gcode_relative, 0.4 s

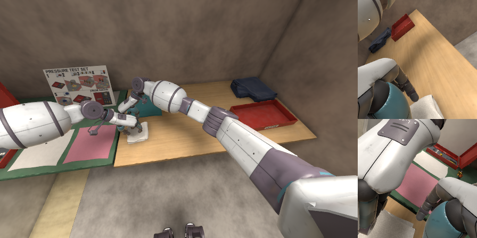R 678 237 96, -9 2 -100, -15 99 3, 25, tips 21 27 153, 22 90 155, 9 54 93. L 585 209 97, 10 -1 -100, -14 99 -3, 25, tips 21 -26 153, 22 -90 155, 9 -54 93. Base. Camera 154 -9 700, 64 -7 -77, -12 -99 0

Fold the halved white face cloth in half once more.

T1 G91 G1 X0.3 Y0.8 Z3.4 A0.0 B0.0 C0.0 S24.6
T2 G91 G1 X-0.4 Y0.0 Z4.8 A0.0 B0.0 C0.0 S25.0
